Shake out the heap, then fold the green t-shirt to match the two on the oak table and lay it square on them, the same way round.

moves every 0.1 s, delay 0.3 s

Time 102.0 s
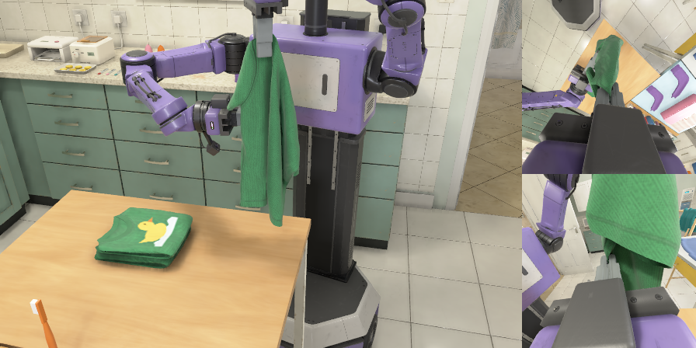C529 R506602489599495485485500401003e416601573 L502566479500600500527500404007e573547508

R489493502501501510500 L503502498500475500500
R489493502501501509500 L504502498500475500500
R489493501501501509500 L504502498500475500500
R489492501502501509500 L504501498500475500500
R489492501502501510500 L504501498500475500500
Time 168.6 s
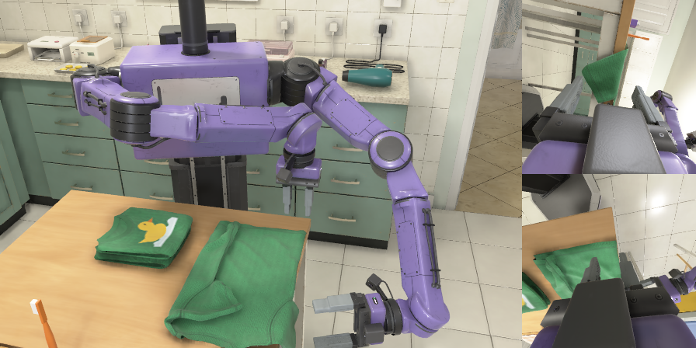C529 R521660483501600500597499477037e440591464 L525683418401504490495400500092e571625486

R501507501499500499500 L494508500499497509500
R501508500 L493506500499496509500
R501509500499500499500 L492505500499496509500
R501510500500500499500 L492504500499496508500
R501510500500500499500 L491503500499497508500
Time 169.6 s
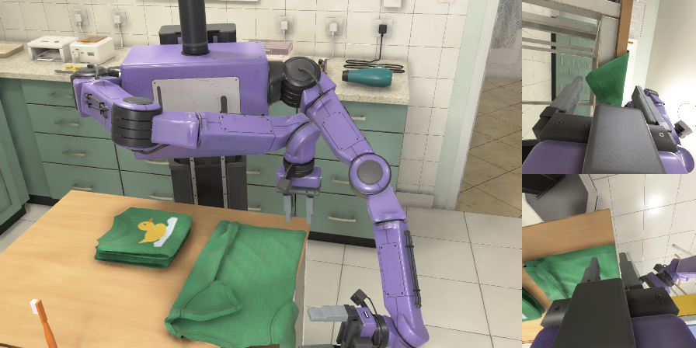C529 R522666483503600499597497477037e440594464 L520688417403483482517402504092e561638486

R501514499e499521500 L491492498500500503500
R501512500e501520501 L502485497500500501497
R501509500e500517501 L511481496500501499500
R501508500e499515501 L514480496501501497500
R500507500 L515481496501502495494
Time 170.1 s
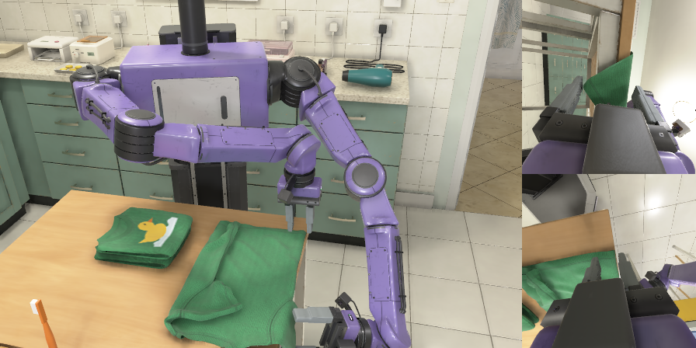C529 R523672483503600500597497477034e441600464 L513687417404477482522403504092e558640485

R500506500 L514483496501502494486
L513484496501502493500
R500503500 L510486497501502493497
L507490498
L505493498500501496500
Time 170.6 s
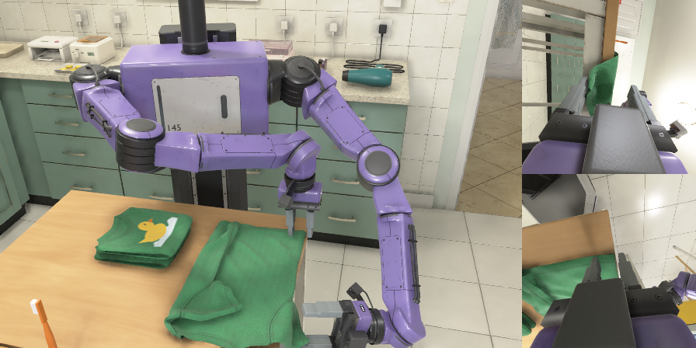C529 R523675483504600499597496477034e441606464 L518679415403482483518402503075e565633486

L503496499
hold
L500498500500500499500
L500499500
hold
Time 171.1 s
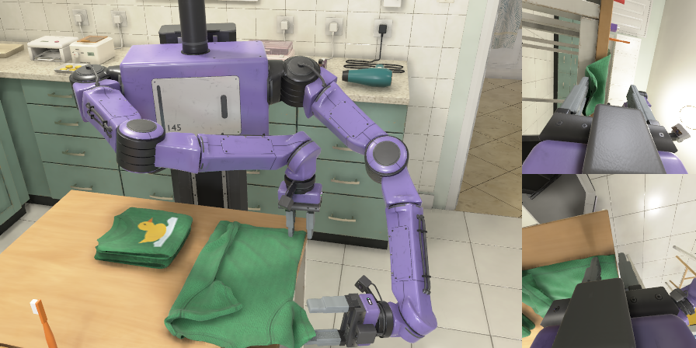C529 R523676483504600499597496477034e441606464 L520676414402488485512401502072e569627486

hold
hold
R498500501500500500493 L499502500500500500486
R497500501500500500486 L498504500500500500471
R496500501 L498506500
R496500501500500500492 L498507500500500500486
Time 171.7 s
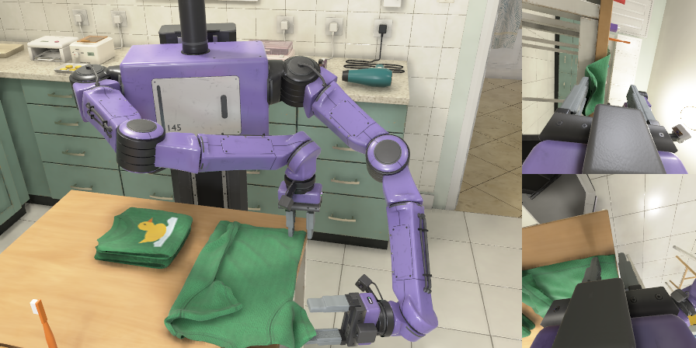C529 R523676483504600499597496477034e441606464 L521676414402489485511401502072e570627486

R495500501 L498507500
R495500501500500500495 L498508500500500500485
R495500501 L498508500
R495500501500500500495 L498508500500500500493
R496500501 L498507499500500500493
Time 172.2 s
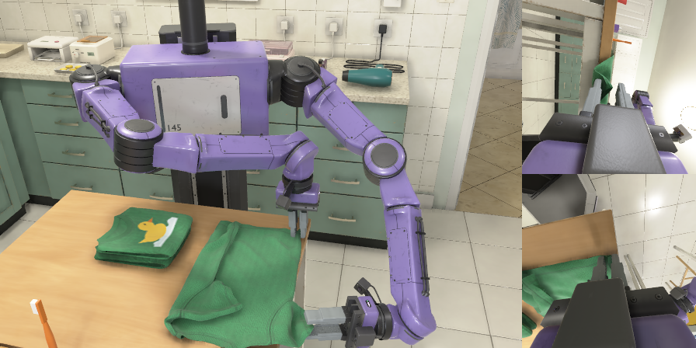C529 R522676483504600499597496477013e440606463 L520678414402489485511401502029e568628485

R496500501 L498507500500500500495
R497500501 L498505500
hold
hold
hold
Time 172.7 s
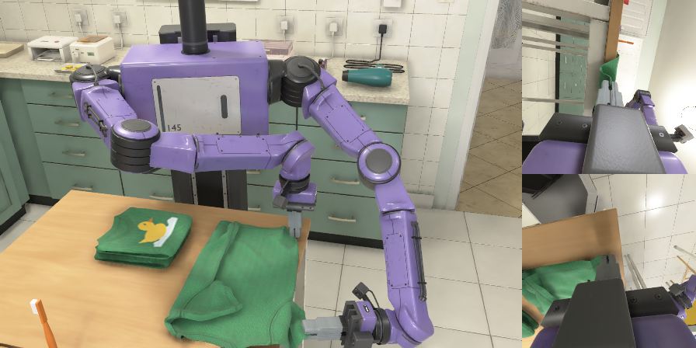C529 R520676484504600499597496477002e438605463 L519681414402489485511401502004e565631484

hold
L500500500
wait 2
L500499500
R500499500 L501494499500501498500
R500497500500500499500 L503489499501501495500
R500495501499500498500 L506481499501502491500
R500494501499500497500 L506475500502503488500
R500493501499500496500 L505471500501505485500
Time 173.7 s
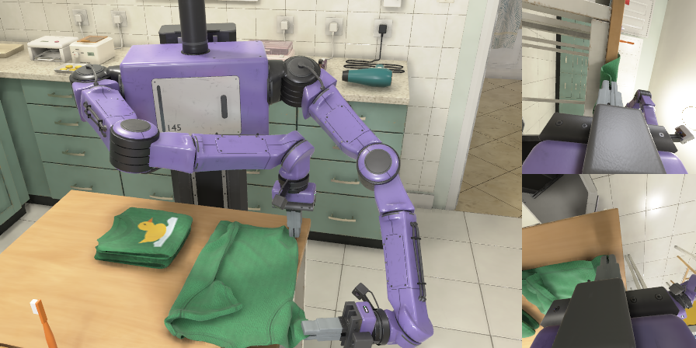C529 R520676484504600499597496477002e438605462 L519681414402489485511401502003e565631484

R499492501499500495500e492499495 L502470501501506483500
R499492501499500495500e491501495 L498472502501506481500
R499493500499500495500 L496475502501506481500
R499493500499500495500 L493478503500507480500
R499494500499500495500 L492480502500507480500
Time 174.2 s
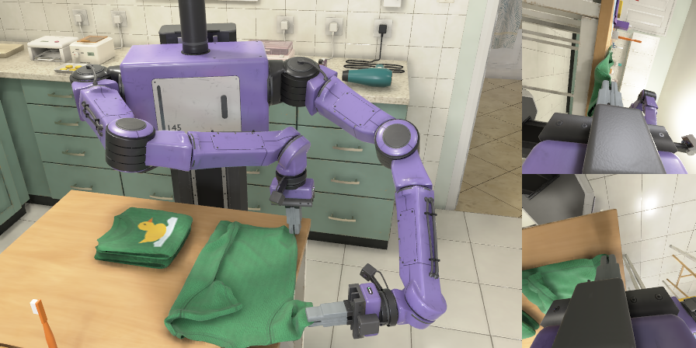C529 R520673484508600498597492478002e436604461 L521671413401507490493400500003e574618485

R499494500499500495500 L490482502500507480500
R498494500499500494500 L490483502501507480500
R498495501498500494500 L489484503500507481500
R497495501498500494500 L488485503499507481500
R497495501498500494500 L486486503498508481500
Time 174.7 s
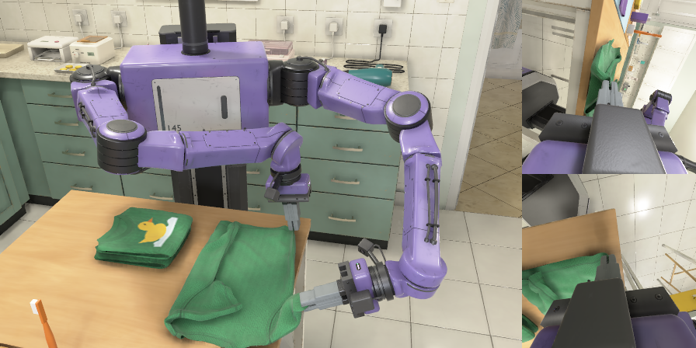C529 R519671484514599497596486478002e433604459 L518664414405531498469405501003e578603486

R496495501499500494500 L485486504498508480500
R496495501499500494500 L484487504498508480500
R495495501499500494500 L483488504498507480500
R495495502499500495500 L482490505497507480500
R494496502499500494500 L482491505497507481500
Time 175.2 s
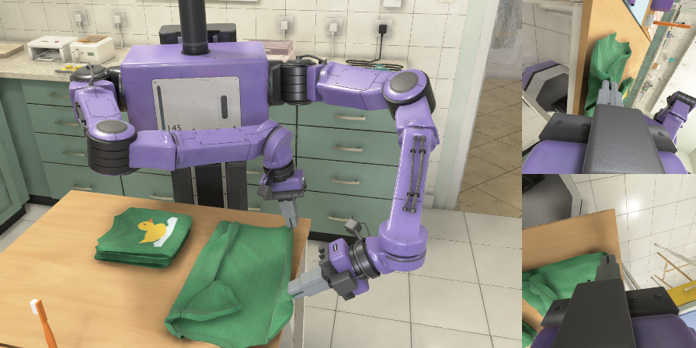C529 R518669484523597495595477478002e429604457 L513657416418556507444417506003e577590485

R494497501498500494500 L483493505497507481500
R494498501498500493500e485505496 L483494504496507481500e479473493
R494498501498500493500e485506496 L483495504495506481500
R494498501498500492500 L482496504495506480500
R494498502498500492500 L482496505495506480500
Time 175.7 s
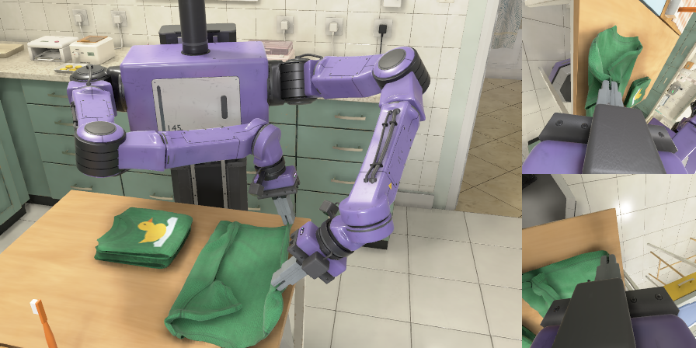C529 R516667485530595493593470478002e424603455 L507654417434574512427433514003e570578482

R494498502498500492500 L482496504494507481500
R494498502498500493500 L483498505495506482500
R494498502499500493500 L484498504495505484500
R495499501499500494500 L487499504496504487500
L490499502497503490500
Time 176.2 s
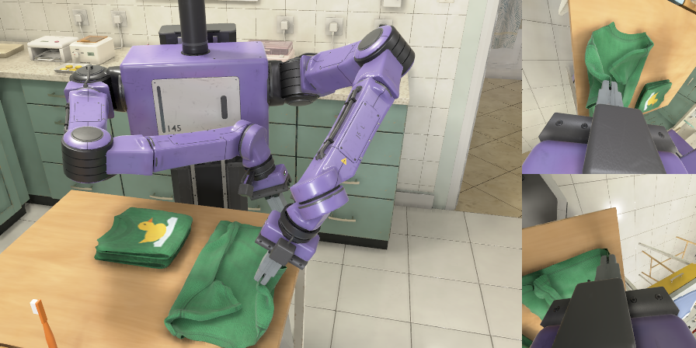C529 R514667485540591491589459479002e418605454 L499652419459590511413457526003e560567479

R498500501 L494500501
hold
hold
hold
hold
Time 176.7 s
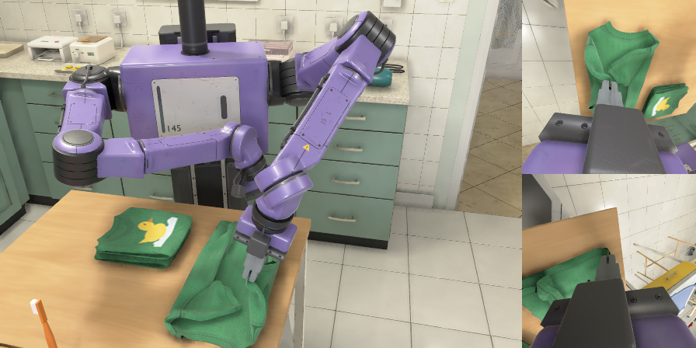C529 R512666486545588490586453480002e413607453 L495652420473596509409472531003e550560478

L499500501500501500500e511510498
Le520520497
Le526528497
Le527533497
Le526536497
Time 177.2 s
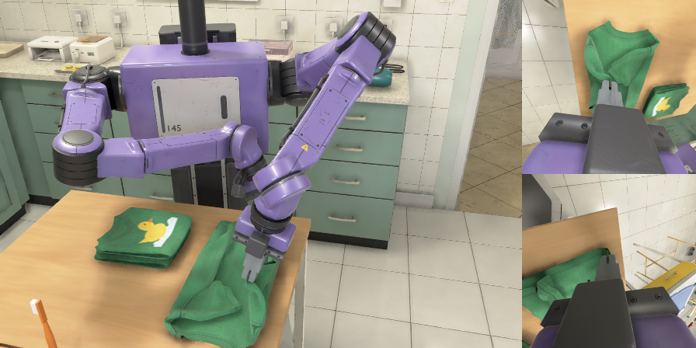C529 R512666486546588490586453480002e413607453 L495652420474596509409472532003e550560477

Le523535498
R499500500499500499500 L499500499499500498500
R498500500499500498500 L498500500498500497500
R497500501499500496500 L495500501497501494500
R495500502499500495500 L492501503496502492500e490494496
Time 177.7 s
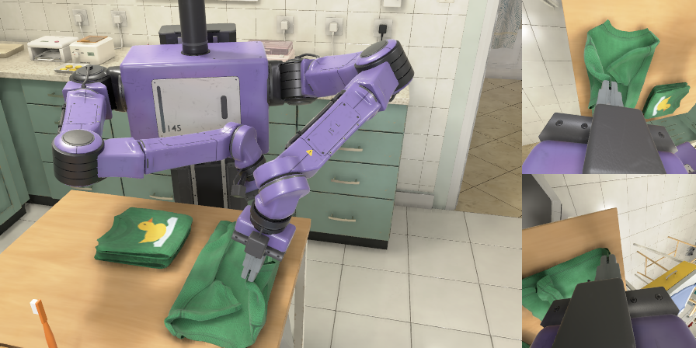C529 R512666486545588490586453480002e413607453 L494652420473596509410472532003e560573476

R494500502499500494500 L489502503495503489500
R493501501499500494500 L486504503494504488500
R493502501498500493500 L484505504494504487500
R493502502498500493500e484514501 L483506504494504486500
R493503502498500492500e482514501 L482506505494504486500
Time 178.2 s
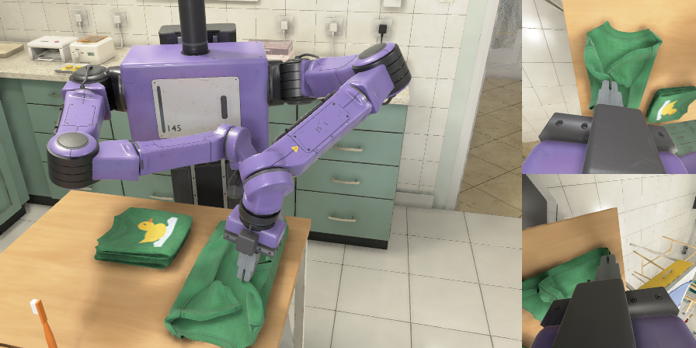C529 R511666486550586488583448481002e411608453 L492653421483598505408482535003e559574475

R492503502498500492500e482514502 L482507505493504486500
R492504502498500492500e483514503 L481508505493505486500
R492504502498500493500 L480508504493505487500
R493505502498500492500 L479511505494505487500
R493505502498500491500 L479514505493505487500
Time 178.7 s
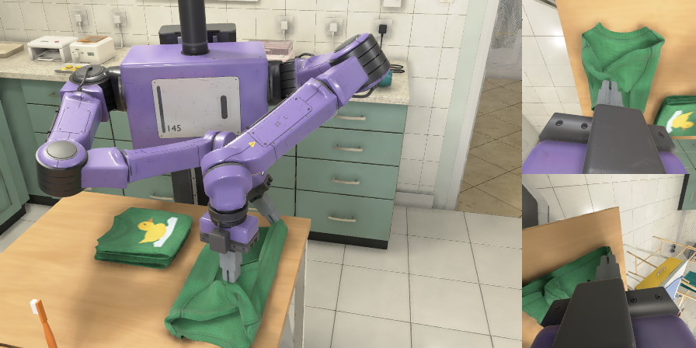C529 R508667487558580486578440482002e404612453 L485655422501600498409502541003e547568472

R493507502498500490500 L477518505493505487500e456502493
R492507502498500490500 L476521505493505487500e454506493
R493508502498500490500 L476523506494504488500
R493508502498500491500 L478523505494504489500
R495507502498500493500 L482520505495504491500
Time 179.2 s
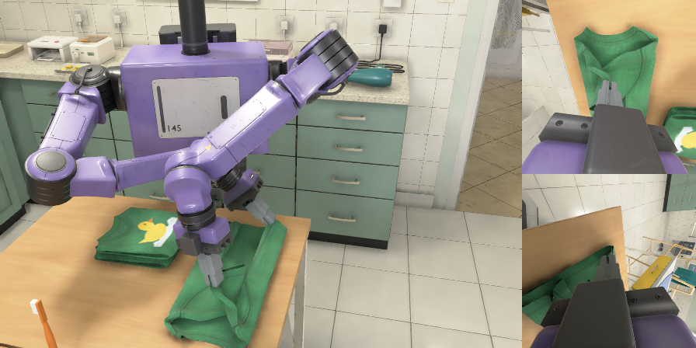C529 R506669487566573485572432483002e397618454 L478659424517598489413520546003e532566469

R496505502499500495500 L486515503496503493500
R497503501 L492510503
R499502501 L496505501
R500501501500500499500
hold
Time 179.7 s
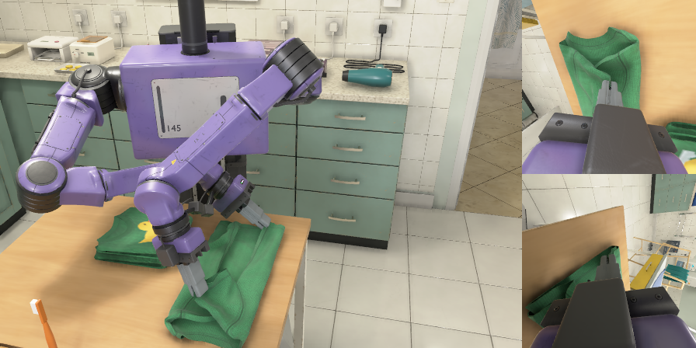C529 R503672488574565483564424485002e390624457 L470668426530594481420535548003e516569467

R500500500
hold
hold
hold
hold
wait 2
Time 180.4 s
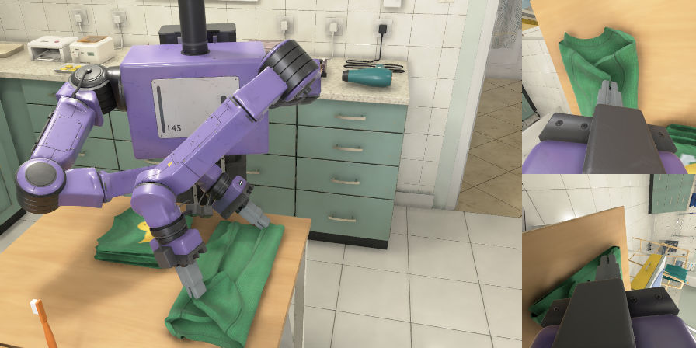C529 R503673488575564483562423485002e389625458 L469669426531593480421537548003e514570467

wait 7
R500499500500500500510 L500499500500500500510
hold
hold
R499499500 L498499501
R495499501500500501500 L495500503
R491499502500500502500 L491501505500500500506
R485498504501501505500 L486501507
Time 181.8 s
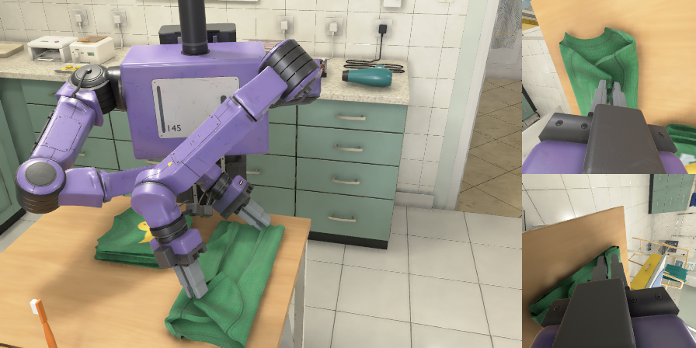C529 R503672488575564483562423485012e389625458 L469669426531593480421537548013e514570467

R482495505503501508505 L484500508501501501500
R482492503505503511500 L486497507503503503500e500503499
R485489501507505512507 L490494505504504504504e509502498
R489488501508506513500 L494491504505505506500
R492486501509507513500 L496488503506506507500
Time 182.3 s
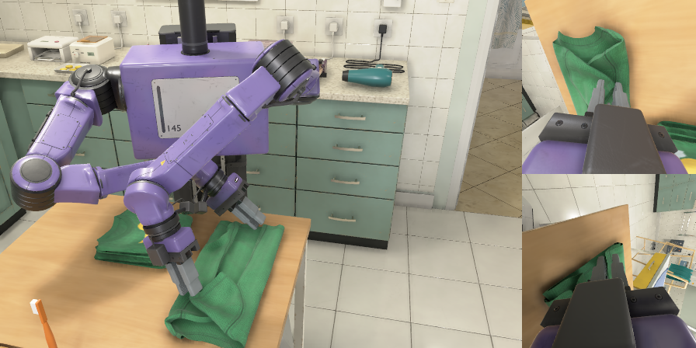C529 R499672489572567483565426484014e387623457 L465669428531593480421537548019e511570468

R492486501509507513500 L498487503506506507500
R492486500509507513505 L498487503507507507504
R491486500509508513500e511479494 L499488503506507506500
R491487500509509512500 L499489503506508506500
R490488500508511510500 L501490502505509505500
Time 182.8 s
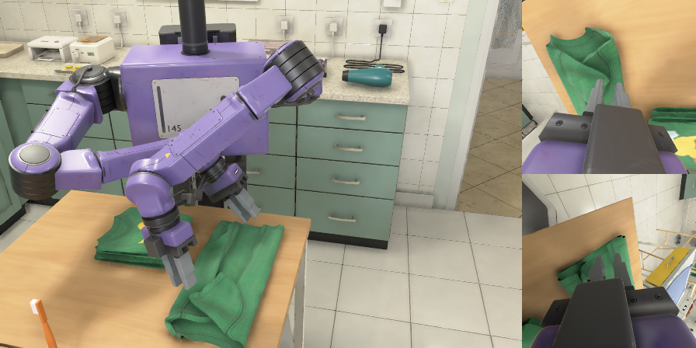C529 R494667489559580486575440472021e391614454 L462665429523596485422528556023e516570467

R490489500507512509504 L502490502505510505504
R489489500507513509500 L504490502505511505500
R488490500507513509500 L505491501505511505500
R488490500508513509500 L507491501505511505500
R487491501508513509504 L509492500504511505503
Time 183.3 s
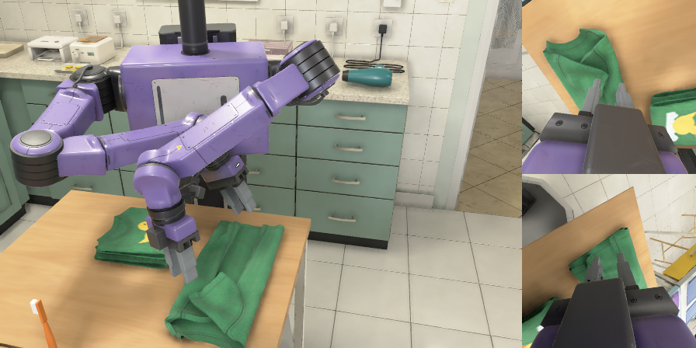C529 R490662489543590489578457454030e395606452 L462661430513599490428516567031e523570467

R487491500507513509500e502484500 L510492500504511505500e525507500
R486492501507513509500 L510492500504511505500
R487492501507512508500 L511493500504511505500
R488493501506511507500 L511494500504510504500
R490495501505509506500 L509496500503508503500
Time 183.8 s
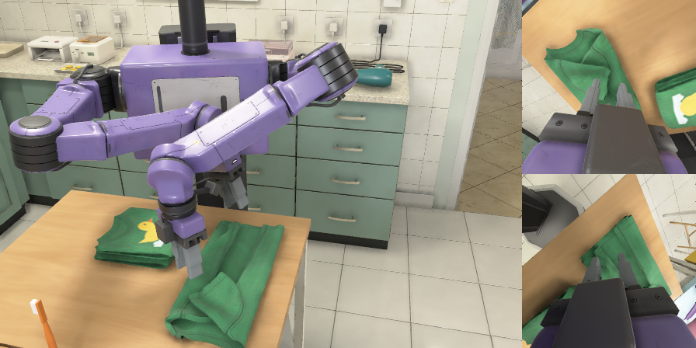C529 R485658489530595492572471437034e396598452 L465657430505600495438507578034e532571467

R492497500503507504503 L507497499502505502503
R495498500502504503500
L502498500501501501500
hold
hold
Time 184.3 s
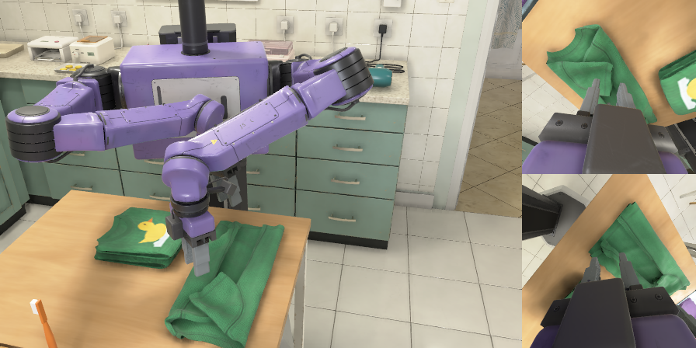C529 R481656489521598495565482426037e396593452 L469655430500600499447501585034e539573467

L500500500
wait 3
R500498500 L500498500
R500493500e499495500 L500493500e500494500
R500485500e499487500 L500484500e501486500
R500475500e499478500 L500475500e501477500
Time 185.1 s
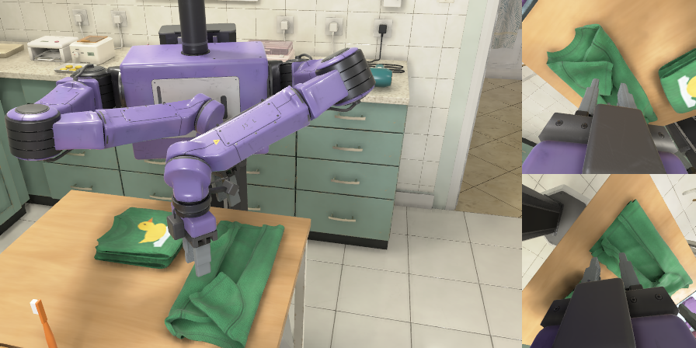C529 R481656489520598495565483426037e396592452 L469655430499600500447500585037e540573467

R500467501e500470500 L500467501e500470501
R500467501e500468500 L500467501e500469501
R500469500e500469500 L500469500e500470501
R500472500e500472500 L500472500e500472500
R500473500e500473500 L500473500e500473500
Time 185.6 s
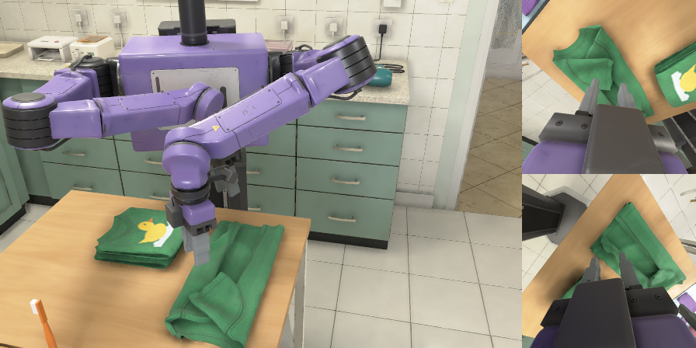C529 R481649489520598495565483426037e396587452 L469649430499600500447500585037e540568467

R500474500e500474500 L500474500e500474500
R500475500e500475500 L500475500e500475500
R500475500e500475500 L500475500e500475500
R500475500e500475500 L500475500e500475500
R500478500e500477500 L500477500e500476499
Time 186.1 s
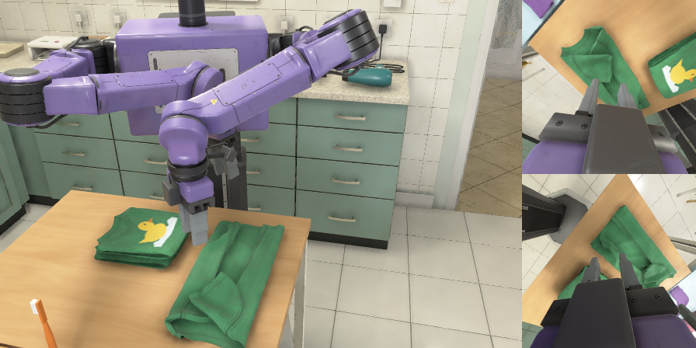C529 R481637489520598495565483426037e396575452 L469636430499600500447500585037e540556468

R500484500e500482499 L500484500e500480498
L500491500
hold
hold
hold
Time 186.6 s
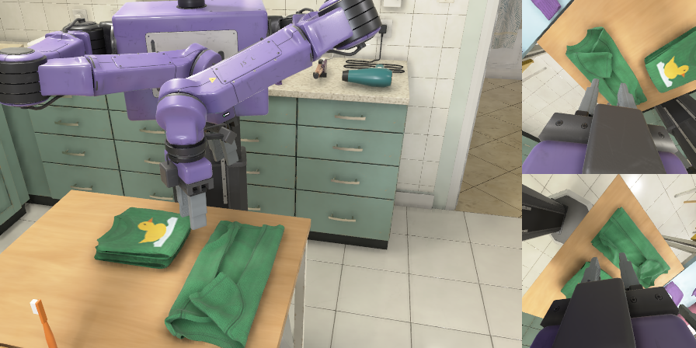C529 R481628489520598495565483426037e396566452 L469628430499600500447500585037e540547467

hold
R498502501501502500500 L506500504500502500500
R496506502502505500500 L514502508500505500500
R493512504503509501500 L525506515500508501500
R491518505504513501500 L535509520499511502500e540504513
R489523506505517502500 L543513526499514502500e549508518
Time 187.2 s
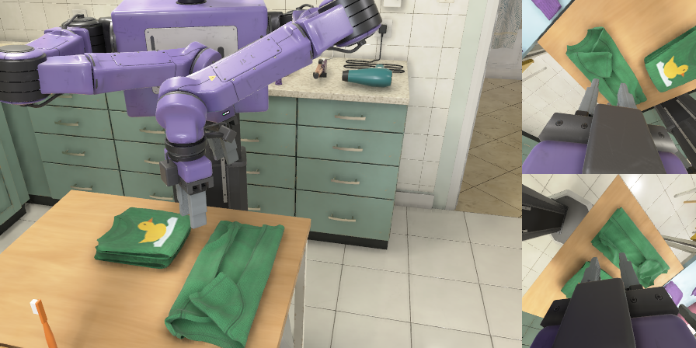C529 R481628489520598495565483426037e396565452 L470627430499600500447500585037e541546467

R488528506505520502503 L547517531499516502503e554512522
R489530505506521502500 L547521536499518502500
R490531505506522502500 L544523538500518502500
R491531504507522502500e498517501 L540526540500519502500
R493532504506522503500e500519500 L536528541500519502500
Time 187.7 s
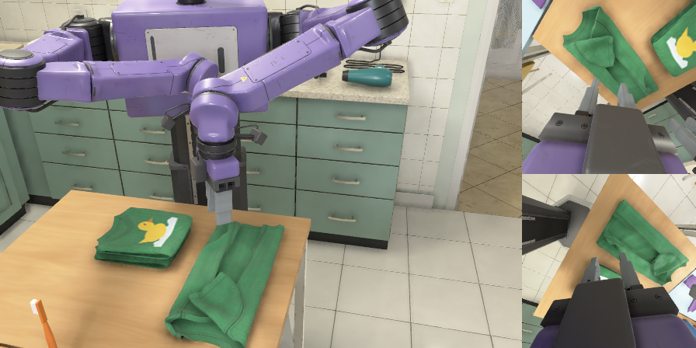C529 R477635491518598497551488415040e395568452 L483631438497600499461500592040e555547472

R495532503506522503500 L531529543500519502500
R498532502505521502500 L527531545500518502500e534524528
R500532501503521502500 L523533546500517502500e530526527
R501533501501520502500 L519537547500517502500
R504533501501520502500 L516540548500516502500
